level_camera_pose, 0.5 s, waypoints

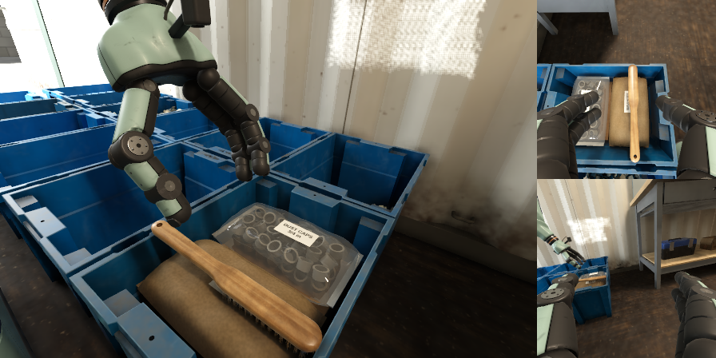R -162 52 -292, 72 11 68, 66 19 -73, 152, tips 0 -92 177, 15 90 178, -15 90 178. L -50 135 251, 44 85 -29, -54 -1 -84, 93, tips 0 60 176, 15 -55 178, -15 -55 178. Camera 567, 2 47 88, 100 -4 0
R460513177572511568566519427152t500500500i500500500m500500500 L488534313544585471446499416093t500500500i500500500m500500500

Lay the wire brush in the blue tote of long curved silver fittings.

R459513177 L482538311530593480445500416090t500496500i500499500m500499500
